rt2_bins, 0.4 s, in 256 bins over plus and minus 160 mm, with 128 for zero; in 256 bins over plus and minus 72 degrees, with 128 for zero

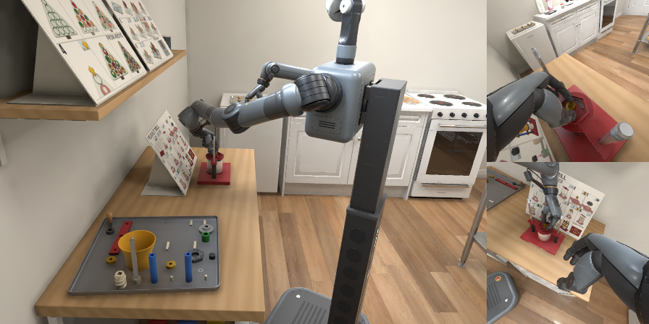R 513 -256 273, -32 13 -94, 83 51 -21, 40, tips 17 18 124, 26 75 125, 6 75 124, -15 75 121. L 606 -11 118, -36 1 -93, -22 97 9, 6, tips 17 -31 123, 25 -62 124, 6 -45 63, -14 -43 56. Base. Camera -257 1271 739, 44 -81 -40, -87 -49 3

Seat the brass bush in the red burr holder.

0 128 128 128 128 128 128 149 128 128 128 128 128 128 128 128 128 128 128 128 127 126 130 128 128 128 255 128 128 128 128 128 128 128 128 128 128 128 128 128 128 128
